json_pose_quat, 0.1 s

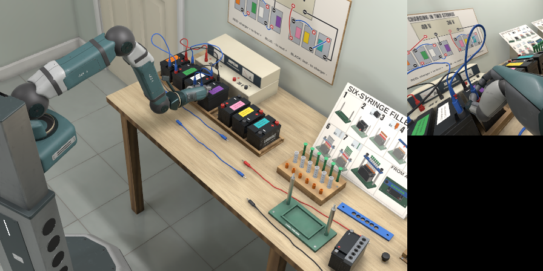R 713 -253 883, 90 20 -37, 28 -94 17, 0, tips 20 36 105, 19 56 107, 7 45 63. Base. Camera -800 -1075 2226, 64 35 -68, 49 -87 2
{"arm": {"position": [0.713, -0.253, 0.883], "rotation": [0.010, -0.812, -0.167, -0.559], "gripper": 0.000, "thumb": [0.020, 0.036, 0.105], "index": [0.019, 0.056, 0.107], "middle": [0.007, 0.045, 0.063]}, "base": [0.000, 0.000, 0.000]}

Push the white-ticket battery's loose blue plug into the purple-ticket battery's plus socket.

{"arm": {"position": [0.712, -0.252, 0.873], "rotation": [0.009, -0.814, -0.167, -0.557], "thumb": [0.020, 0.053, 0.096], "index": [0.022, 0.039, 0.096]}}
